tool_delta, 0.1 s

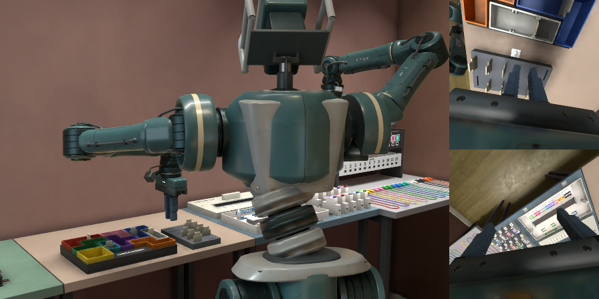R 335 200 1690, 0 100 0, -97 0 -24, 110. L -160 439 1579, 0 100 0, -59 0 80, 16. Base. Camera 516, 0 15 99, 100 0 0

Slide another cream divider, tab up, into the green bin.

R500500500 L451498500500500500500 B500500500
